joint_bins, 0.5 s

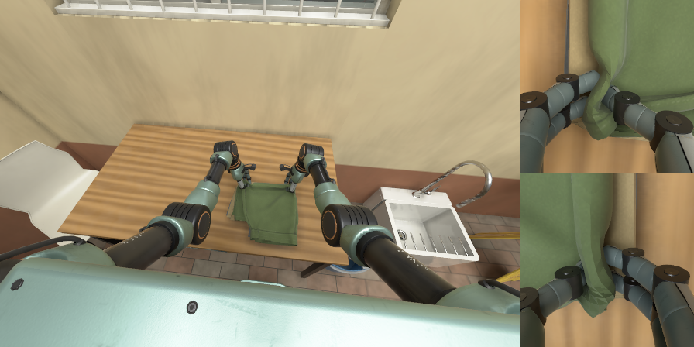R joints 38 -10 39 6 -78 5, 579 -75 63, -4 24 -97, 100 1 -4, 4, tips 0 -18 145, 12 3 147, -12 3 146. L joints 32 -6 50 11 -83 3, 566 118 63, -3 -28 -96, -100 -2 4, 1, tips 0 2 144, 12 -13 148, -12 -19 145. Torso joints 870. Base. Camera 125 8 820, 56 6 -83, 10 -99 0

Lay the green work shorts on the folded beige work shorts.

131 129 123 129 130 128 65 128 101 137 128 161 136 128 160 135 131 128 123 128 130 128 64 128 161 139 128 97 135 128 113 132 128 128 128 128
